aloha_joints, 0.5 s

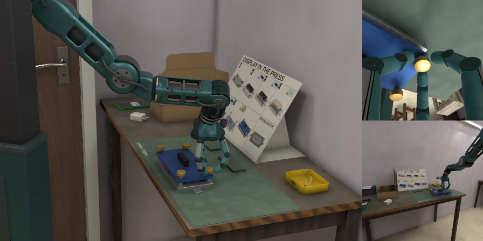R joints 72 38 47 29 -97 68, 265 -450 58, -11 -10 -99, -75 -65 15, 31, tips 0 -24 152, 20 12 152, -20 12 152. Torso joints 766. Base. Camera -1162 -755 731, 91 25 -34, 27 -96 2
[1.248, 0.669, 0.823, 0.506, -1.696, 1.191, 0.21, 0.000, -0.024, 0.152, 0.020, 0.012, 0.152, -0.020, 0.012, 0.152, 0.766, 0.000, 0.000, 0.000]

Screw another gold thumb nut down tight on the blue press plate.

[1.186, 0.848, 0.464, 0.021, -1.862, 0.029, 0.23, 0.000, -0.025, 0.152, 0.022, 0.013, 0.152, -0.021, 0.012, 0.152, 0.766, 0.000, 0.000, 0.000]
